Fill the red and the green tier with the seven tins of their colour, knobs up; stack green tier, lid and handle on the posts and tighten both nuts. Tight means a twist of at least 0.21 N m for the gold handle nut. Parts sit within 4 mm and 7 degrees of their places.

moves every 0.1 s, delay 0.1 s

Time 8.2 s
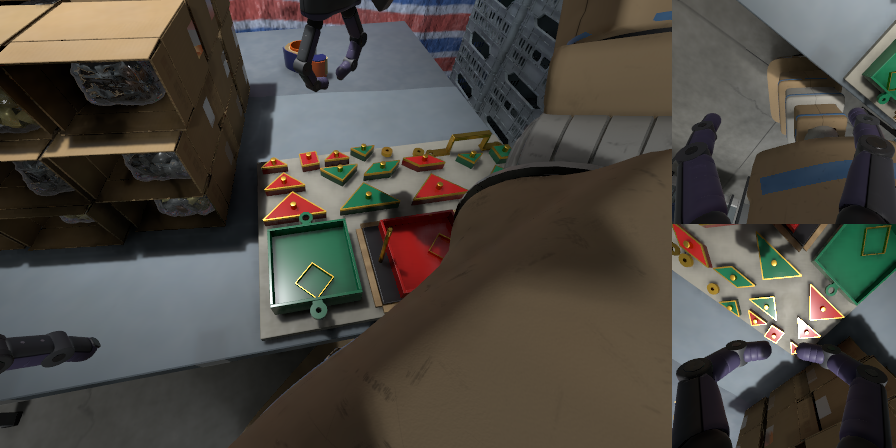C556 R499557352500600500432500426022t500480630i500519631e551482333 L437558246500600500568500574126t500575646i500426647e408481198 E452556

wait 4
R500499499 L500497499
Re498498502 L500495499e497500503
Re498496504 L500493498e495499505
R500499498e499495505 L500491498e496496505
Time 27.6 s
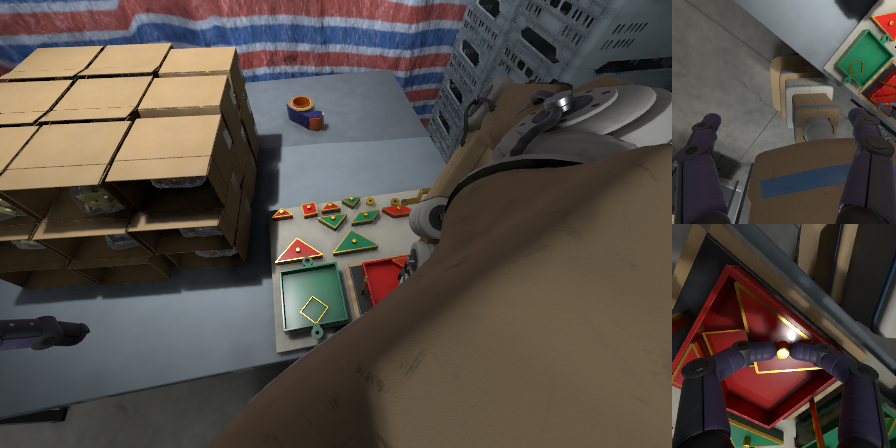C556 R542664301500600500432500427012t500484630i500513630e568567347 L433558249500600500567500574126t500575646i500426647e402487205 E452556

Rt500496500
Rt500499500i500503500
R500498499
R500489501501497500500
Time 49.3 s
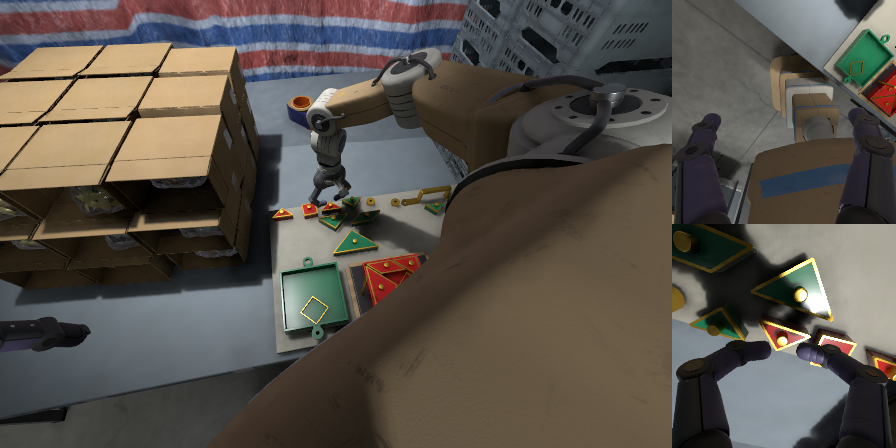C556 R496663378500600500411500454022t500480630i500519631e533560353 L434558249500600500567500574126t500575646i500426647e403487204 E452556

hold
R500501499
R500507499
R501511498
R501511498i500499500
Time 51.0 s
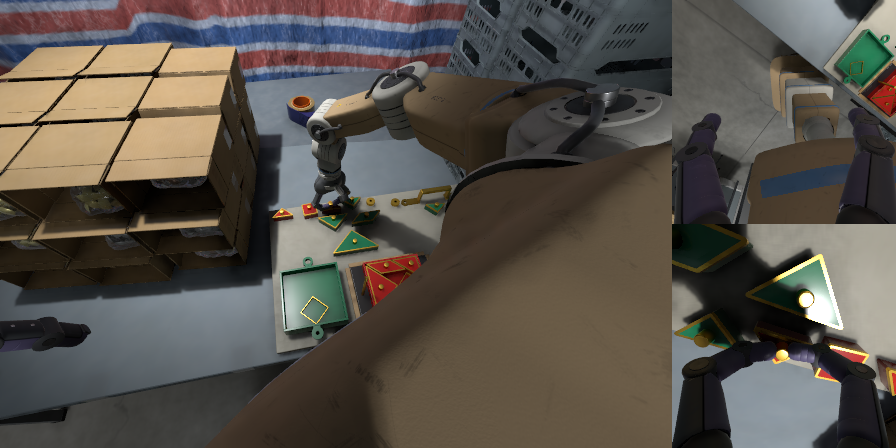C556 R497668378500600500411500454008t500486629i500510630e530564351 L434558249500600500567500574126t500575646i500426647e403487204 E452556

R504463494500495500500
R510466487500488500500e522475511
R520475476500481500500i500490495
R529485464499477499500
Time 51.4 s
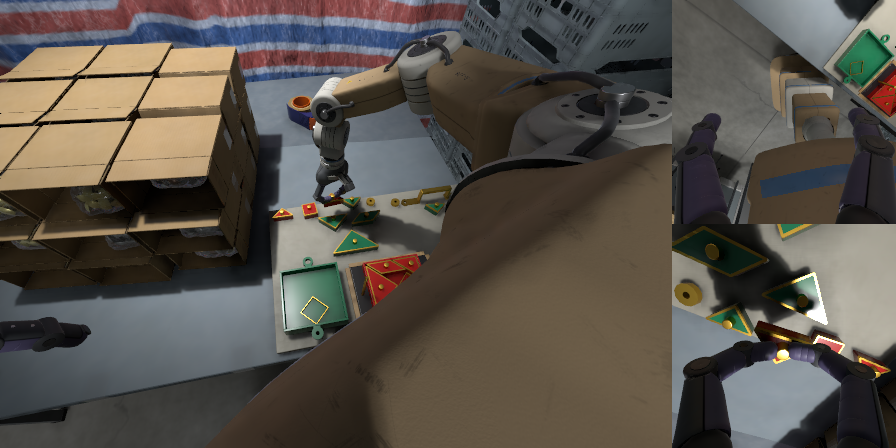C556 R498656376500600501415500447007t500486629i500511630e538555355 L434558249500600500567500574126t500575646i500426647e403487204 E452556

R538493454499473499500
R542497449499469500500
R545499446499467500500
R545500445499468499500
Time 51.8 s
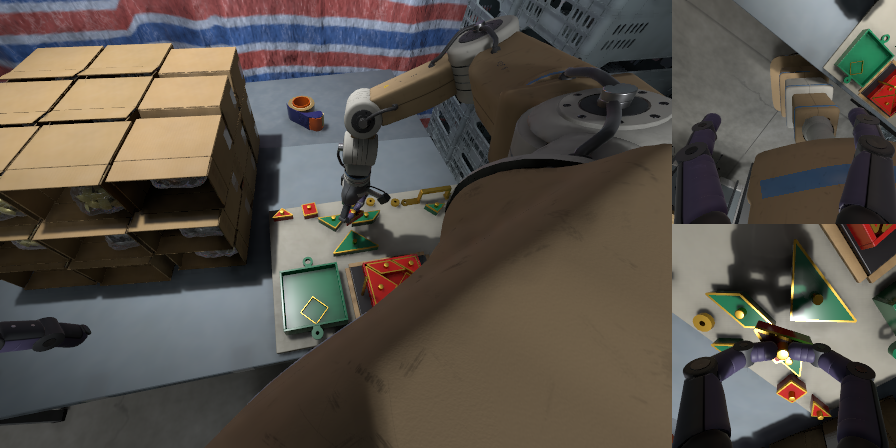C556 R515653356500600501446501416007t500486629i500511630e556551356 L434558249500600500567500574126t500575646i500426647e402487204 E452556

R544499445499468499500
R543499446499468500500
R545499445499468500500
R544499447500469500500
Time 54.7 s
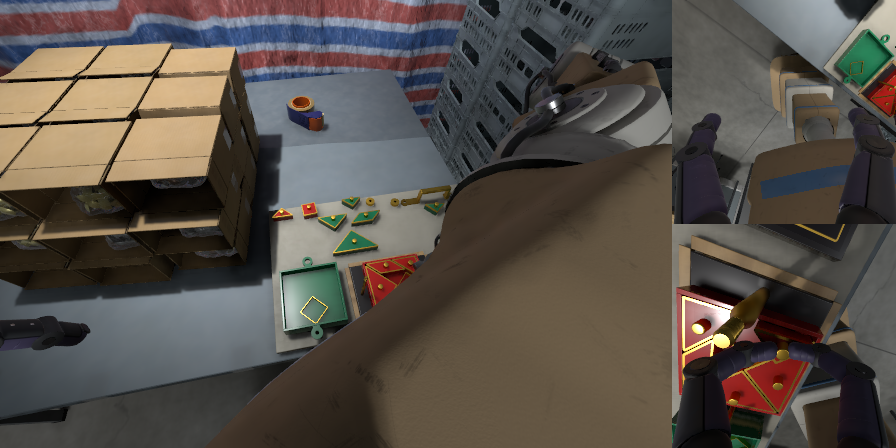C556 R556660307500600500545500411007t500486629i500510630e586554343 L433558249500600500567500574126t500575646i500426647e402488205 E452556

R501504498
R500504498
R500504498
R500504499
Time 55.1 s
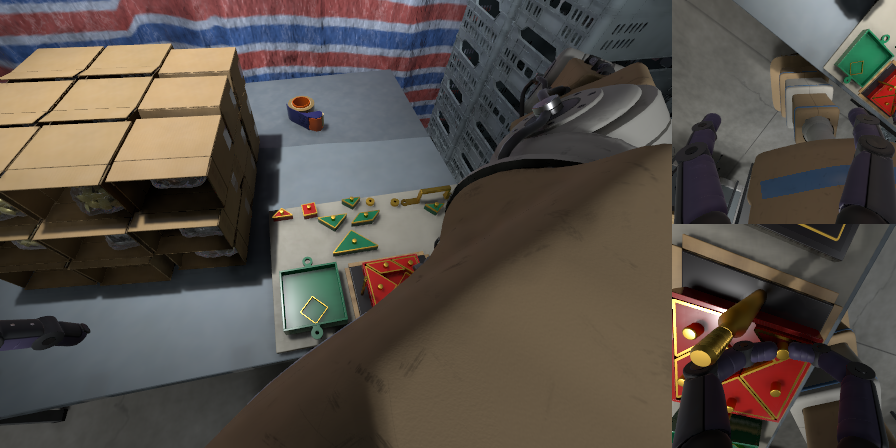C556 R556663307500600500545500411007t500486629i500510630e585555343 L433558249500600500567500574126t500575646i500426647e402488205 E452556

R500503499
R500501499
hold
hold
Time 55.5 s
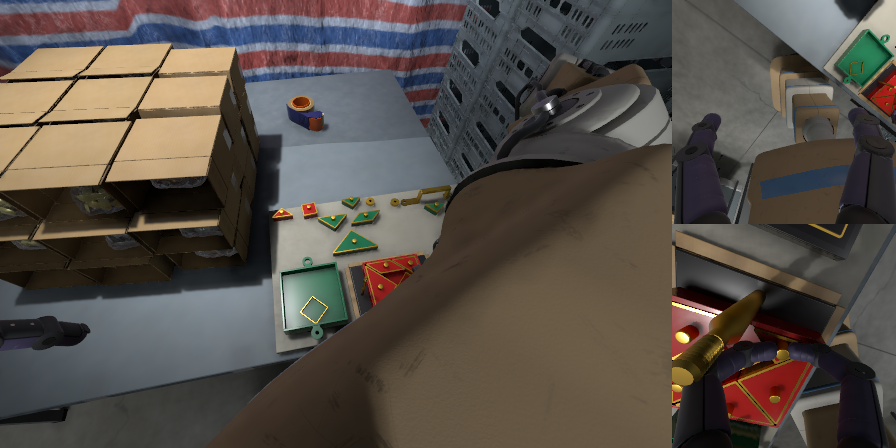C556 R556665307500600500545500411007t500486629i500510630e584557343 L433558249500600500567500574126t500575646i500426647e402488205 E452556

Rt500503499i500495498
Rt500500499i500499500
Rt500498500i500502500
Rt500496500i500504500
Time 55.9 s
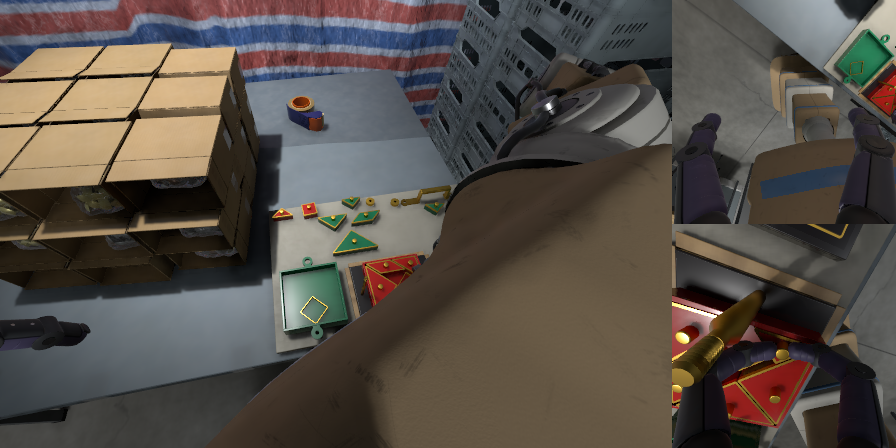C556 R556665307500600500545500411009t500485630i500511631e584557343 L433558249500600500567500574126t500575646i500426647e402488205 E452556

Rt500494500i500508500
Rt500494500i500508500
Rt500498500i500505500
hold
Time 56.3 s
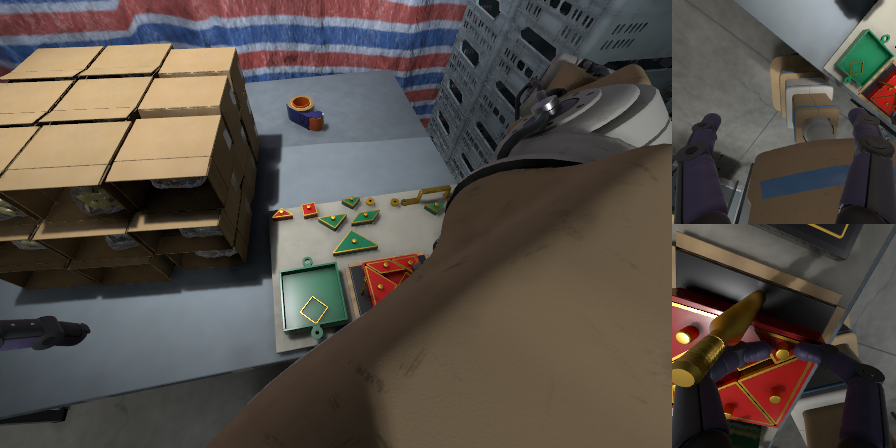C556 R556665307500600500545500411022t500479630i500518631e584557343 L433558249500600500567500574126t500575646i500426647e402488205 E452556

hold
hold
R500492499501499500500
R499478500501498500500
R492470503500495501500
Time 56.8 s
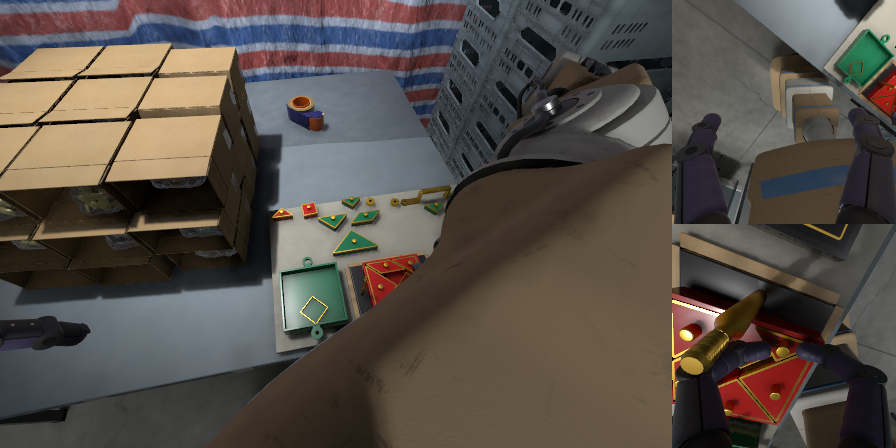C556 R556663307500600500546500411022t500480630i500519631e585556343 L433558249500600500567500574126t500575646i500426647e402488205 E452556

R482471509500493501500
R471480517500491500500
R460489527500489499500
R451495534500487499500e451510523
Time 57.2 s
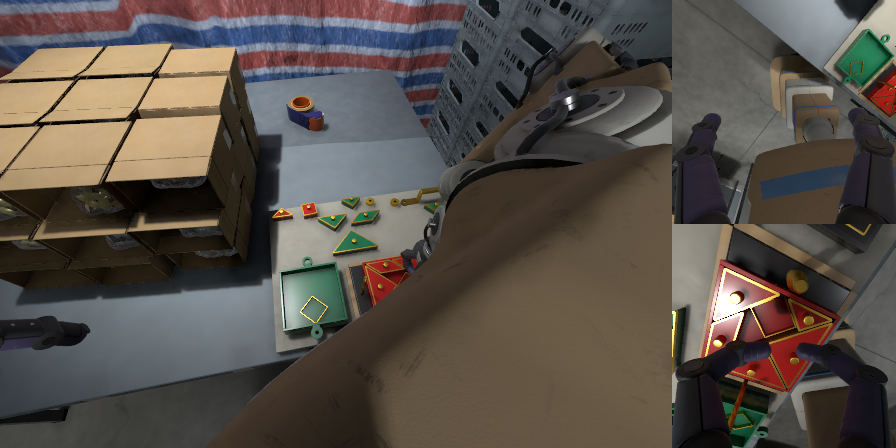C556 R546653313498600500555501417022t500480630i500519631e585551345 L433558249500600500567500574126t500575646i500426647e402488205 E452556

R447498537501486498500e447507523
R443499539501485499500e447503518
R443498538501485499500e451500513
R443498537501485499500e453499510
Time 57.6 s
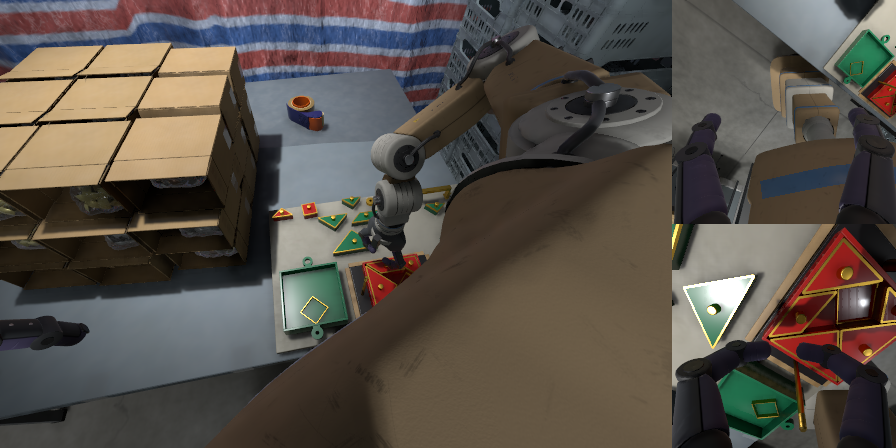C556 R524652328499600500571500430022t500480630i500519631e565553353 L433558249500600500567500574126t500575646i500426647e402487204 E452556

R443498537501485500500e453498506
R442498537501485500500
R442498537501486500500
R442498538500486500500
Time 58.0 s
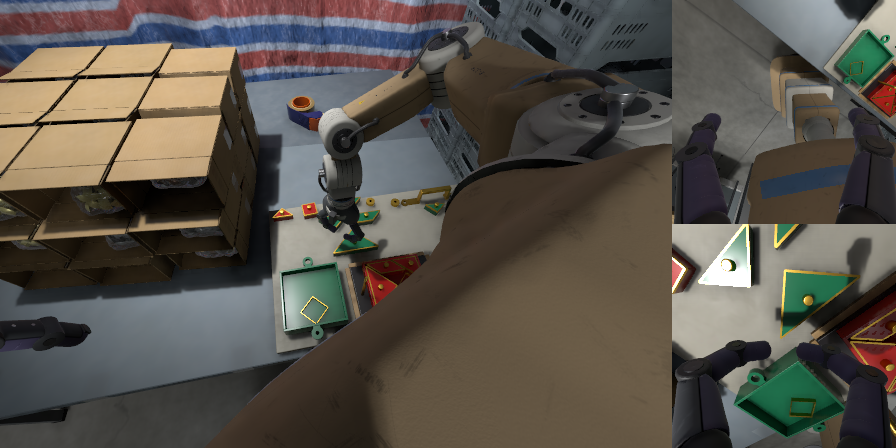C556 R500652345500600500585500447022t500480630i500519631e546553356 L434558249500600500567500574126t500575646i500426647e402487204 E452556

R444498537501485501500
R444498537501485501500
R448499534501487500500
R454499531501488500500e435501469
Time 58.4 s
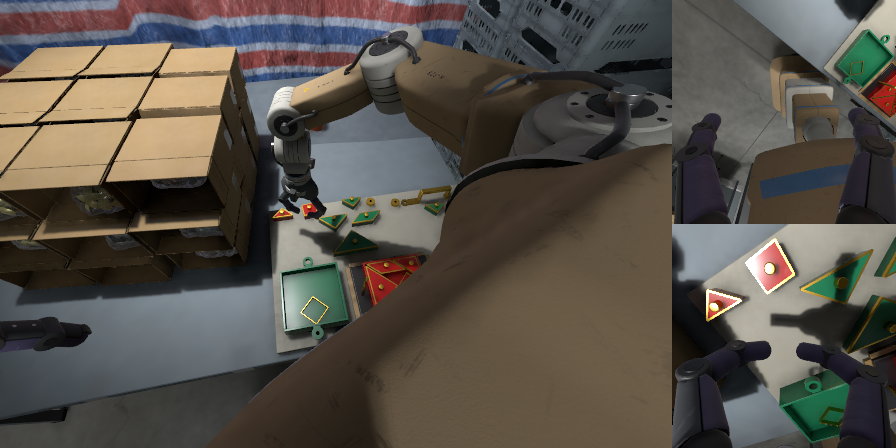C556 R476652361500600498594499466022t500480630i500519631e524553353 L434558249500600500567500574126t500575646i500426647e403487204 E452556

R464499525502491500500e442505462
R471498521502493501500e449515457
R483497512502495501500e469517467
R492496505e487509484
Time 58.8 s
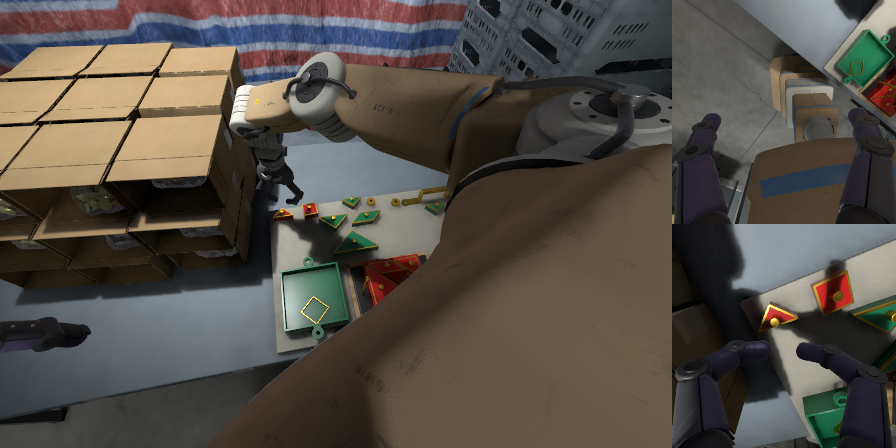C556 R462652371500600498598499479022t500480630i500519631e500555338 L434558249500600500567500574126t500575646i500426647e403487204 E452556

Re498503496
hold
hold
R503503498e502502503 L501504499e499505501
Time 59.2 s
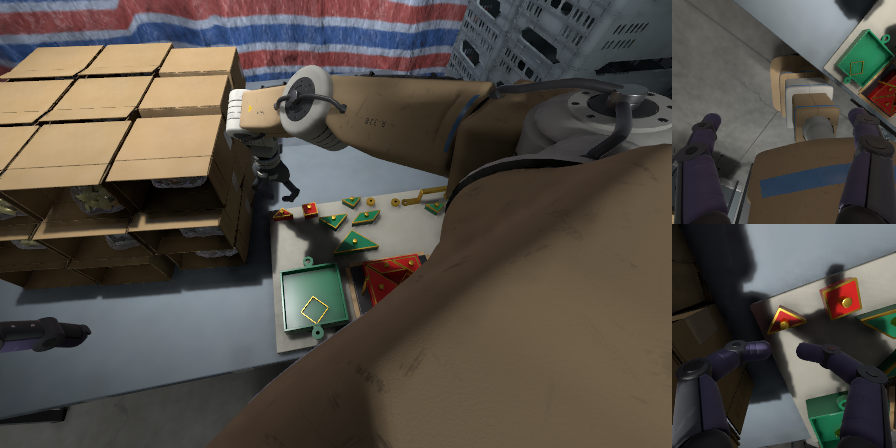C556 R460652372500600499598500480022t500480630i500519631e496557335 L434558249500600500567500574126t500575646i500426647e403487204 E452556

R503511497e504506507 L501512498e499513501
R503518497e503513506 L501519498e499521501
R502521499e501518503 L501521499e499523501
R501517499e501517503 L500518499e500521501
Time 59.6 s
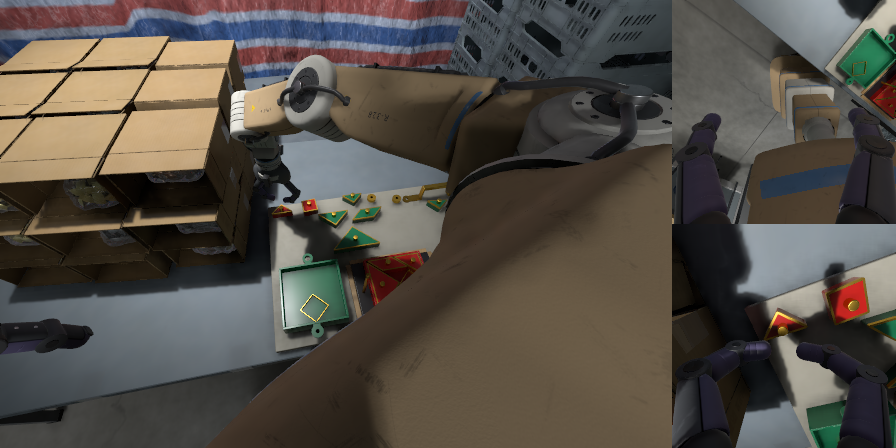C556 R461653372500600500598500480022t500480630i500519631e498554337 L434558248500600500567500574126t500575646i500426647e403486204 E452556

R502511498e501512502 L501512499e500515501
R502503498
L501500498
hold
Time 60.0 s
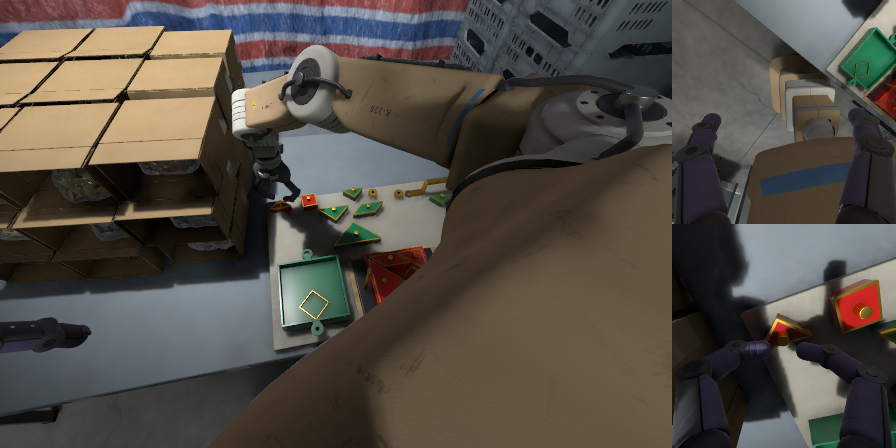C556 R461652372500600500598500480022t500480630i500519631e499553338 L434557248500600500567500574126t500575646i500426647e403487204 E452556

hold
hold
R502504498 L501499499
R502509497501500500500
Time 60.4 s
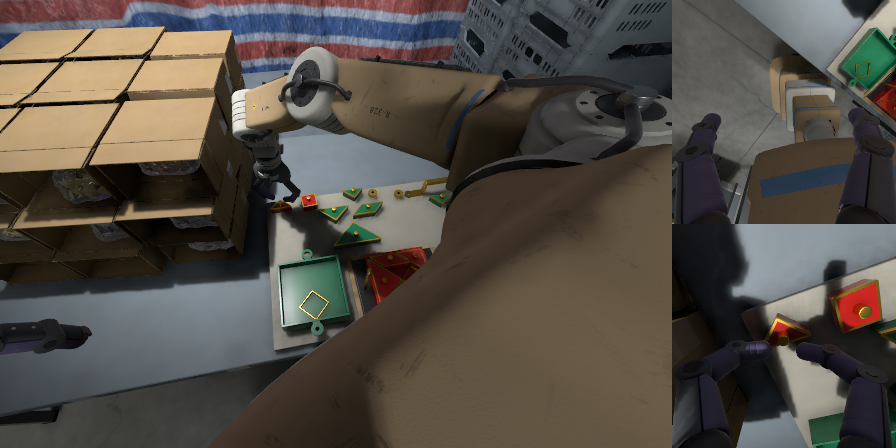C556 R461652372500600500598500480022t500480630i500519631e498553338 L434558248500600500567500574126t500575646i500426647e403487204 E452556

R502511497e495520488
R501510498t500505500i500495500
R502506498
Rt500505500i500495500
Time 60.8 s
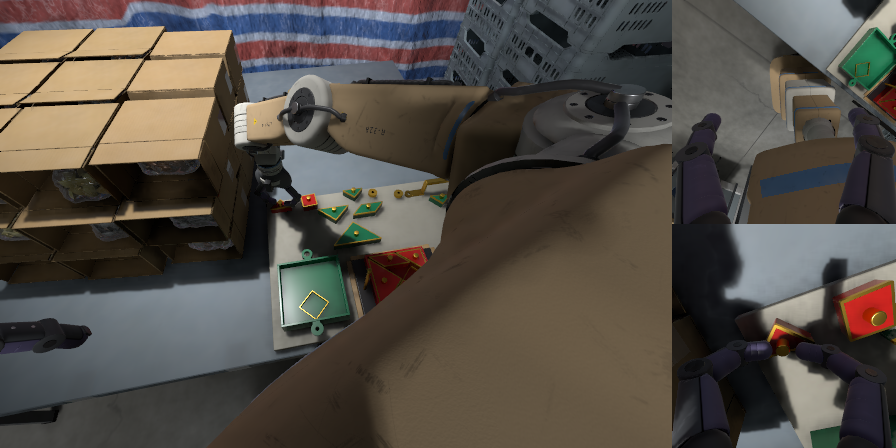C556 R461657371500600500598500480018t500482630i500517631e497559334 L434558248500600500567500574126t500575646i500426647e403487204 E452556

Rt500503500i500495500
Rt500502500i500495500
R502498498t500503500i500495500
Rt500499499i500498498
Rt500502498i500495496
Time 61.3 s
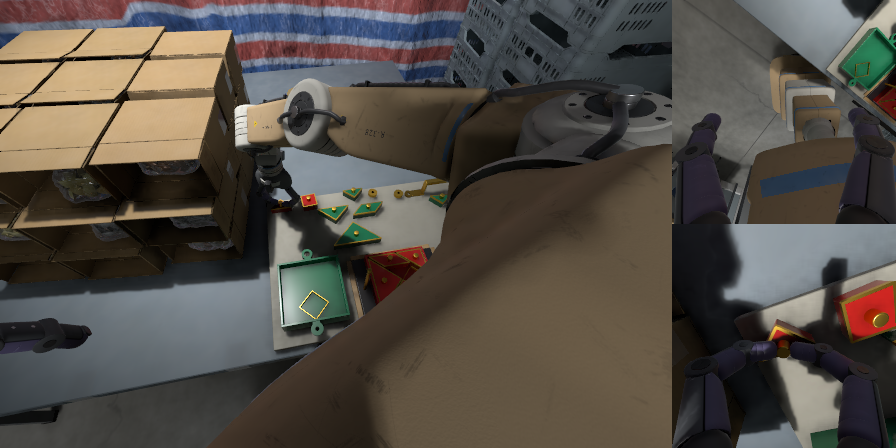C556 R461658372500600500598500480009t500486630i500512631e497560334 L434558248500600500567500574126t500575646i500426647e403487204 E452556

Rt500504497i500491494
Rt500505497
Rt500506497i500491496
R502495498
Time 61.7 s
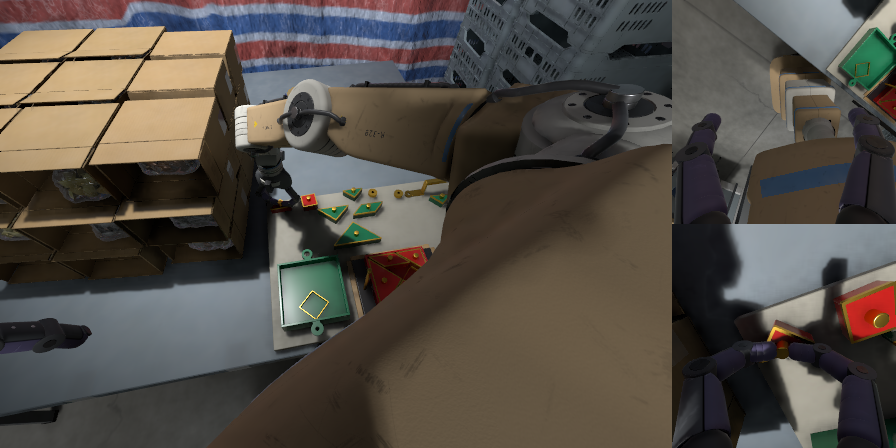C556 R461658372500600500598500480008t500486629i500511629e497560334 L434558248500600500567500574126t500575646i500426647e403487204 E452556

R502492498
hold
hold
hold
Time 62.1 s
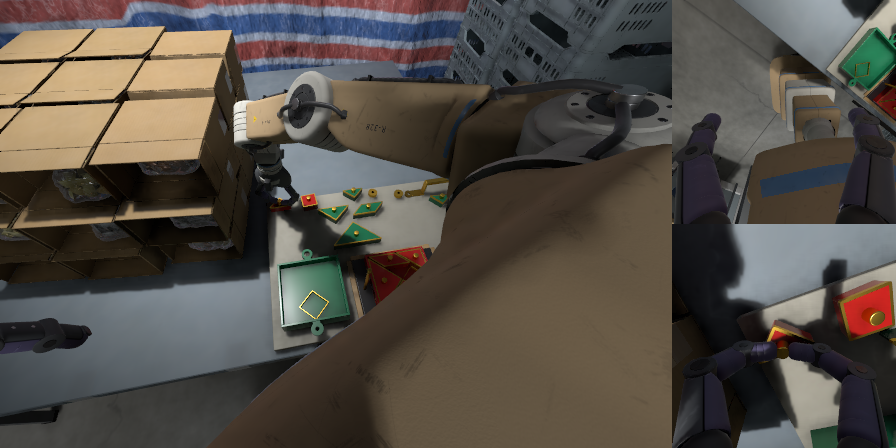C556 R461656372500600501598500480008t500486629i500511630e497559335 L434558248500600500567500574126t500575646i500426647e403487204 E452556

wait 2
R502497497
R503497497
R504496497
hold
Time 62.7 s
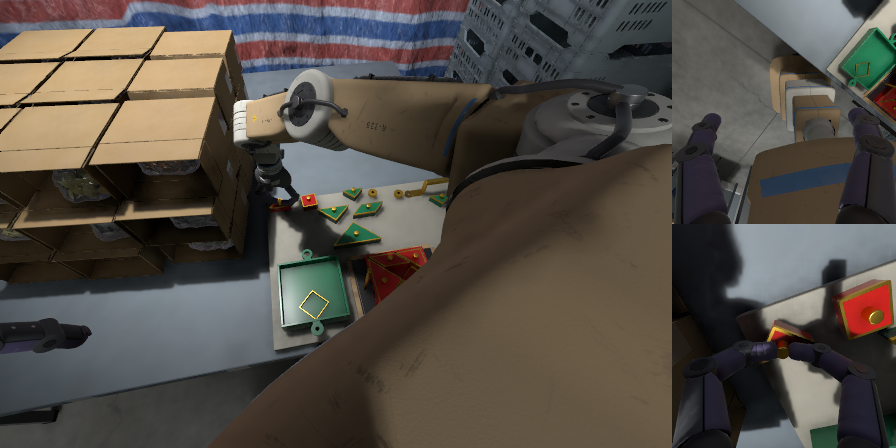C556 R461656372500600501598500480008t500486629i500511630e497558335 L434558248500600500567500574126t500575646i500426647e403487204 E452556

hold
hold
R502497498 L501498499
R502492498e499495498 L501493499e500494501
R502483498e500485499 L501484498e500485500
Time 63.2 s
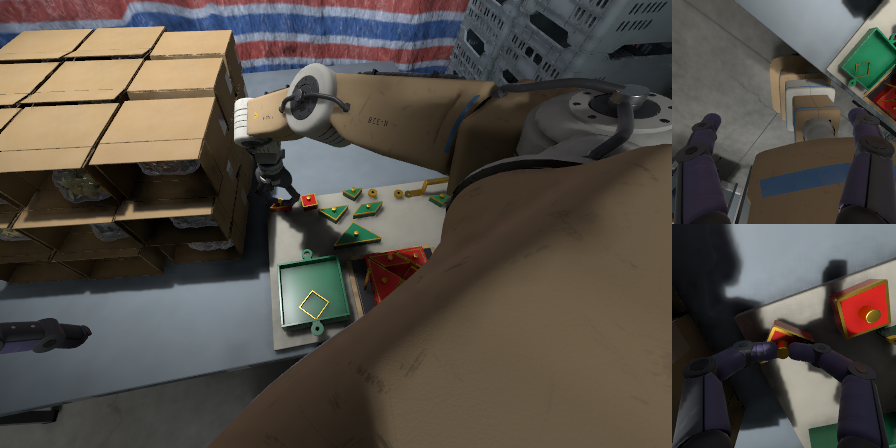C556 R461656371500600500598500480008t500486629i500511630e498557336 L434558248500600500567500574126t500575646i500426647e403487204 E452556

R502475498e500477500 L501476498e500479500
R502471498e501473502 L501472498e501476500
R502472498e500475501 L501474499e502477500
R501475498e499478499 L500477499e501479500
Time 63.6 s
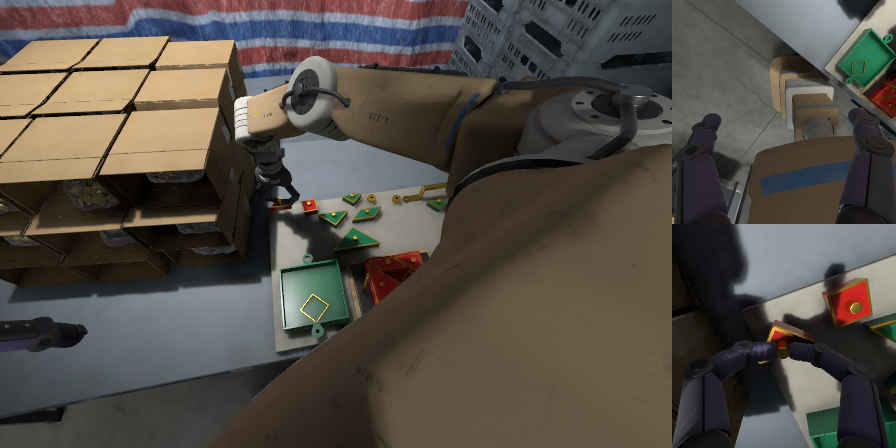C556 R461655372500600501598500480008t500486629i500511630e498554338 L434557248500600500567500574126t500575646i500426647e403486204 E452556

R502482497e498485496 L500482499e499483502
R502488498e498492494 L501489499e497487503
Re499500494
L501499498
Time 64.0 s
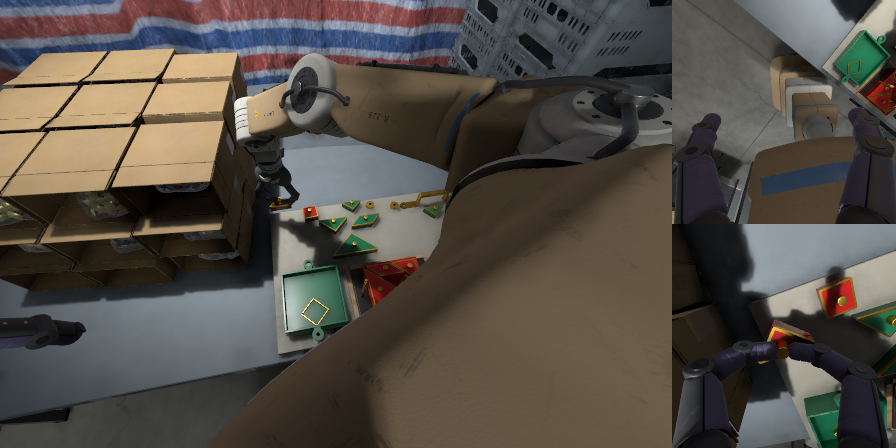C556 R461655372500600500598500480008t500486629i500511630e498555337 L434557249500600500567500574126t500575646i500426647e403487204 E452556

hold
hold
R504497497500503500500
R515498489500515500500e515493514
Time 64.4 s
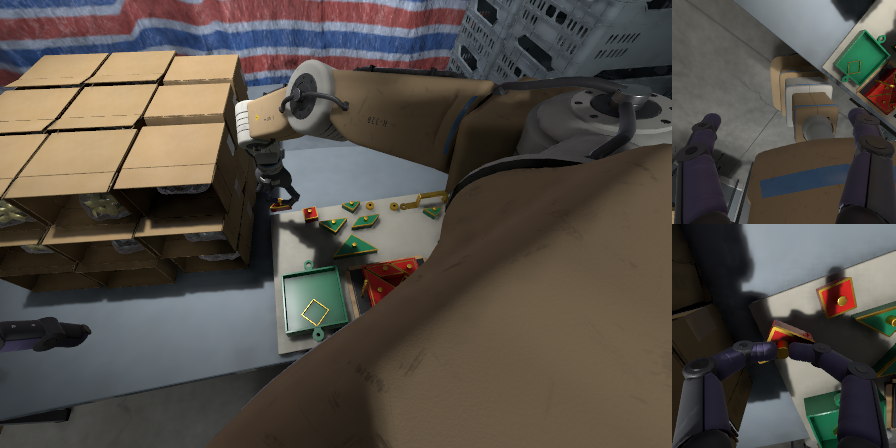C556 R461656372500600500598500480008t500486629i500511630e498556337 L434558249500600500567500574126t500575646i500426647e403487204 E452556

R528499481499529500500e532492528
R538497474499541500500e550494533
R545497469500549500500e556499530
R548496468500553501500
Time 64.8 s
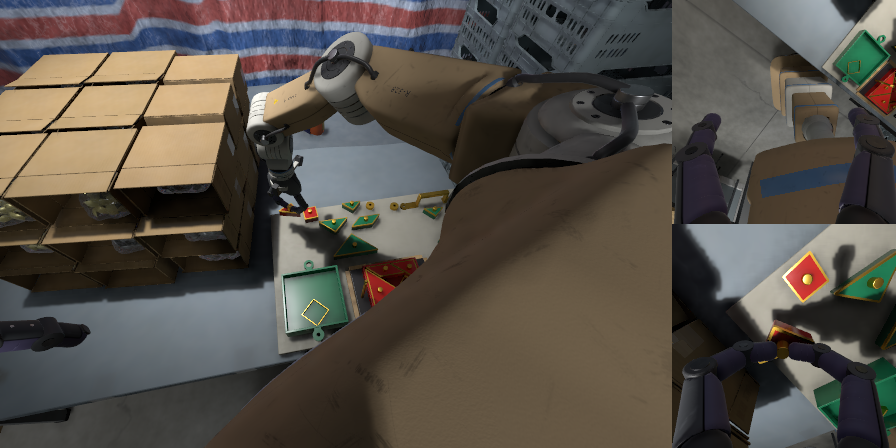C556 R471656365500600500583500445007t500486629i500511630e511552347 L434558249500600500567500574126t500575646i500426647e403487204 E452556

R550498466499555500500
R549499466499556500500
R549500466499556500500
R549499466499556500500e542506502
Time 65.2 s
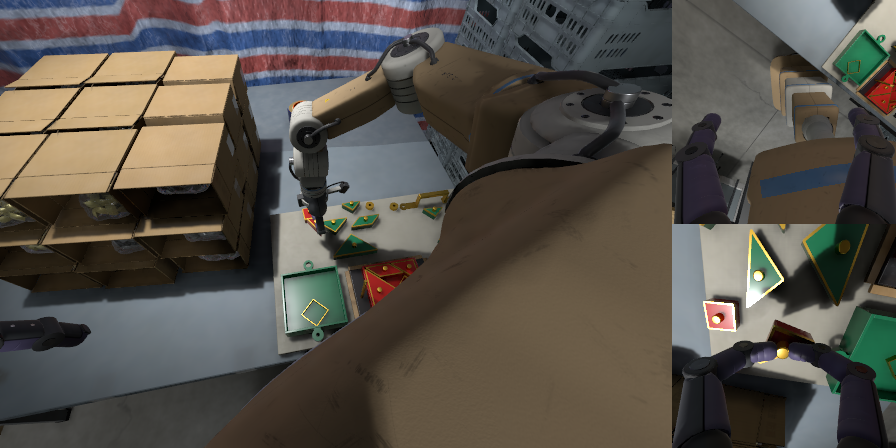C556 R490656352499600501520501402007t500487629i500511630e535555355 L434558249500600500567500574126t500575646i500426647e403487204 E452556

R548499466498555500500e538503500
R549499466498555500500
R549499467499555500500
R548499467499555500500
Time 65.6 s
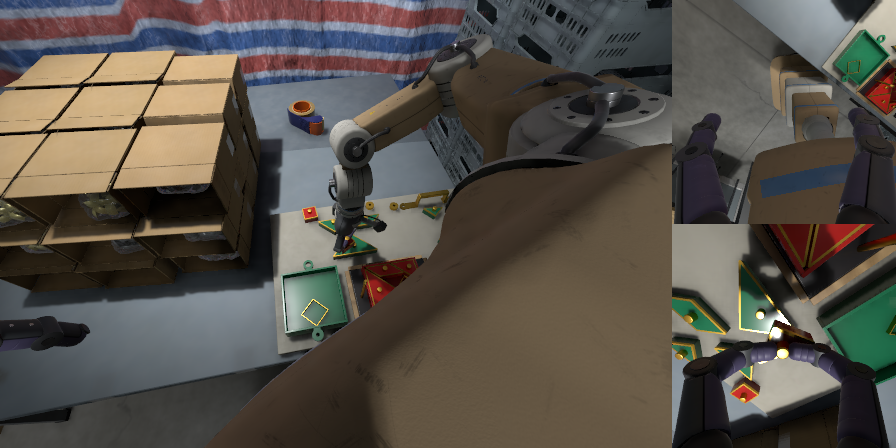C556 R510655338500600501443500418007t500487629i500511630e553557355 L434558249500600500567500574126t500575646i500426647e403487204 E452556

R548500466499556500500
R546501468499554500500
R542503471499549500500
R530511478499537500500
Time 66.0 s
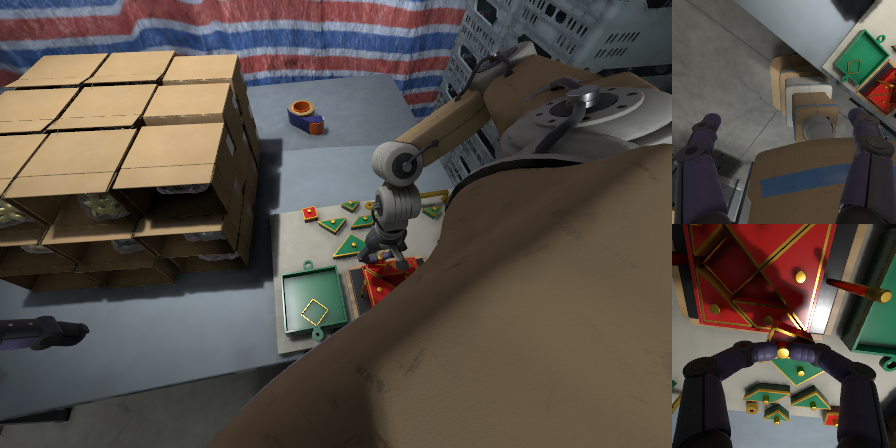C556 R528656326500600501404500473007t500487629i500511630e568558351 L434558249500600500567500574126t500575646i500426647e402487204 E452556

R517517487499522500500
R507512495500509500500
R502503498500503500500
hold
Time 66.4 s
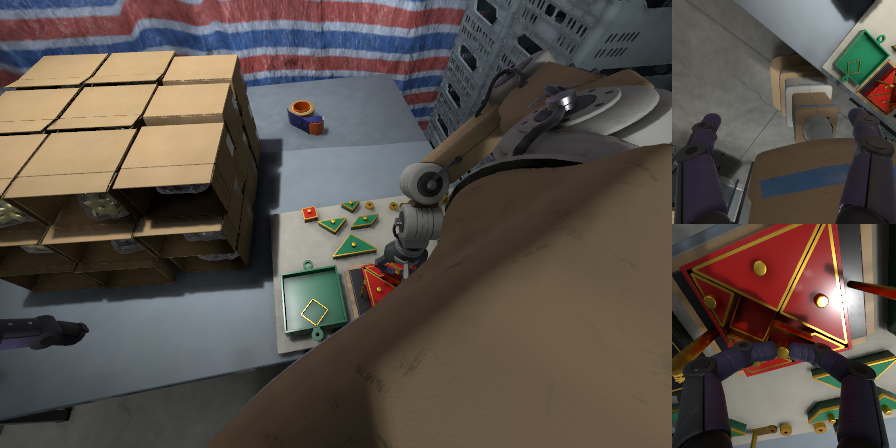C556 R539662319501600500402501520007t500487629i500511630e575559348 L433558249500600500567500574126t500575646i500426647e402487204 E452556

hold
hold
hold
R499499499
R498499500
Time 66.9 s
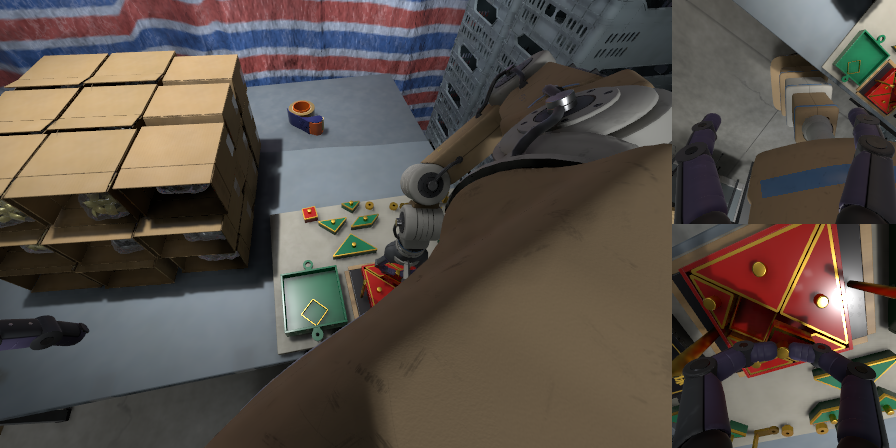C556 R539662319501600500402501521007t500487629i500511630e575559348 L433558249500600500567500574126t500575646i500426647e402487204 E452556

hold
hold
hold
R500500499
R500501499500503500500
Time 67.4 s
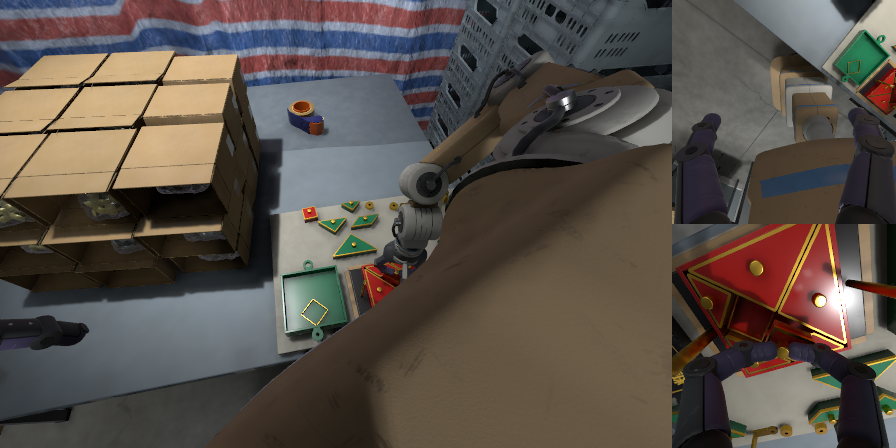C556 R538662319501600500402501521007t500487629i500511630e574559348 L433558249500600500567500574126t500575646i500426647e402487204 E452556

R500502498500504500500
R500503498500503500500e496501501
R501504499e496500501
R500504499
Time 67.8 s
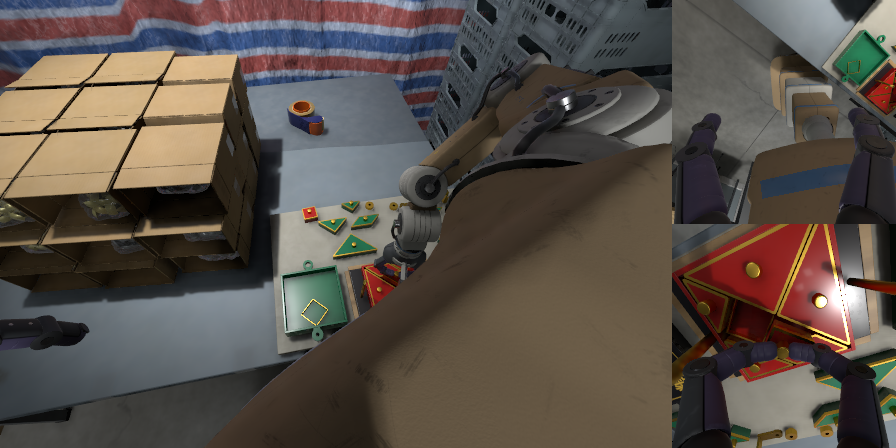C556 R538664319501600499403501525007t500487629i500511630e574560348 L433558249500600500567500574126t500575646i500426647e402487204 E452556

R500504499
R499504499
R498504499
R499504499
